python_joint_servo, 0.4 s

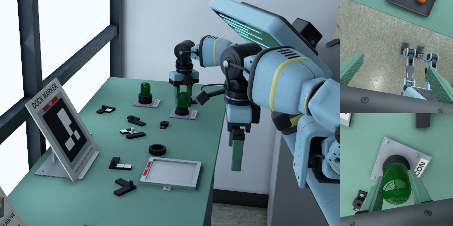R joints 128 78 -104 59 -85 85 -140, 452 -700 62, 1 0 -100, -87 -50 -1, 40. L joints 30 122 38 127 137 -95 51, 309 302 320, 0 0 -100, 0 -100 0, 110. Torso joints 357. Base. Camera 400 1411 849, 4 -93 -37, -100 -6 3
right.servo_j([2.240, 1.358, -1.822, 1.025, -1.477, 1.479, -2.437])
right.gripper.move(0.040)
left.servo_j([0.520, 2.132, 0.656, 2.215, 2.391, -1.653, 0.882])
left.gripper.move(0.110)
torso.move(0.357)
base.move(0.000, 0.000, 0.000)

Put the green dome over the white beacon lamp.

right.servo_j([2.223, 1.355, -1.825, 1.020, -1.469, 1.462, -2.439])
right.gripper.move(0.030)
left.servo_j([0.519, 2.133, 0.656, 2.215, 2.391, -1.652, 0.882])
